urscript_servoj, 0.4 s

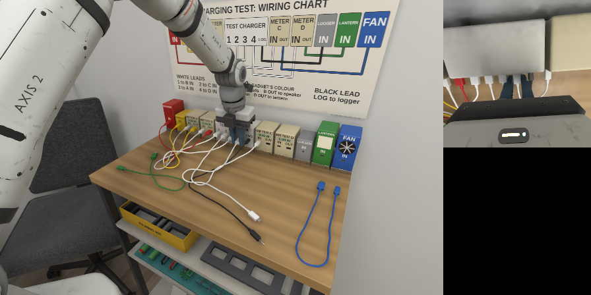R joints 43 41 88 0 41 -1, 526 -433 46, 12 -11 -99, -67 -74 0, 16. Torso joints 426. Base. Camera -108 -260 398, 85 -16 -50, -21 -98 -5
servoj([0.7489, 0.7224, 1.5416, 0.0005, 0.7112, -0.0101])
rq_move(218)
set_torso([0.426])
set_base([0.000, 0.000, 0.0000])

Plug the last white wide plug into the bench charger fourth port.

servoj([0.7491, 0.7201, 1.5461, 0.0008, 0.7018, -0.0113])
rq_move(255)
set_base([0.000, 0.000, 0.0003])
